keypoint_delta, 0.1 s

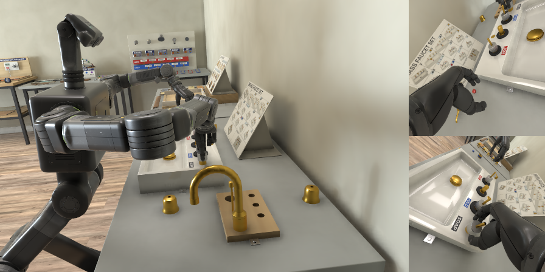R -32 405 963, 0 100 -1, -4 1 100, 39, tips 15 20 124, 23 74 126, 6 74 125, -10 40 66, -21 40 59. L -120 367 1443, 1 100 0, -80 1 60, 49, tips 15 -15 124, 24 -79 126, 6 -79 125, -10 -40 66, -21 -39 59. Base. Camera 519, -2 33 94, 100 6 0

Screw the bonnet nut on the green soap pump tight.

R499501501527500502474500497t500501500i500500500m500500500r500500499l500499500 L500501501500500499500500499t500500500i500500500m500500500r500500500l500500499
